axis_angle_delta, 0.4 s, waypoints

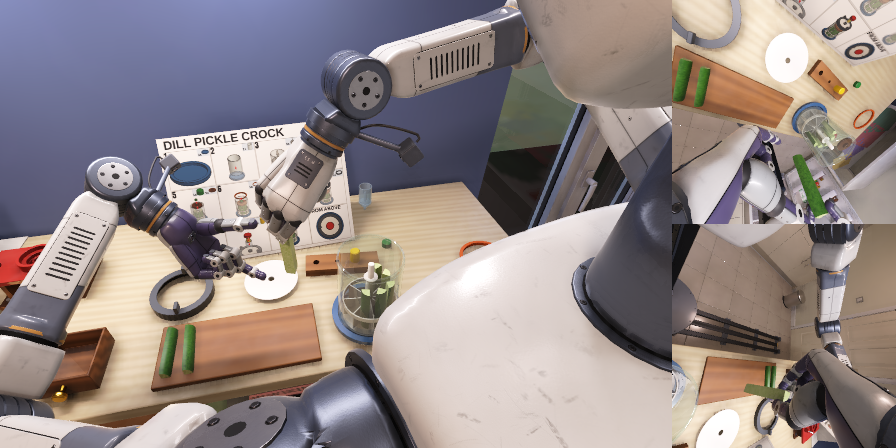R 413 114 278, 43 17 -89, -63 76 -17, 5, tips 15 33 124, 16 62 126, 7 44 69, -10 41 61, -21 40 55. L 443 166 225, -56 -83 -5, -6 -2 100, 73, tips 15 13 123, 15 -106 123, 6 -44 70, -10 -41 61, -22 -40 55. Base. Camera 2 203 621, 72 -29 -63, -39 -92 -2

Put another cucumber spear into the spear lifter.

right position: 1.4 -9.1 2.4; rotation: 0.00 -0.02 -1.00 5.0; gripper: 0.0; thumb: 0.0 0.5 -0.1; index: 0.0 -0.5 -0.2; middle: 0.0 0.0 0.0; ring: 0.0 0.0 0.0; little: 0.0 0.0 0.0
left position: 1.3 5.9 -5.3; rotation: 0.38 -0.79 -0.47 33.7; gripper: 7.2; thumb: 0.0 0.0 0.0; index: 0.0 0.0 0.0; middle: 0.0 0.0 0.3; ring: 0.0 0.0 0.3; little: 0.0 0.1 0.3
base: 0.0 0.0 0.0
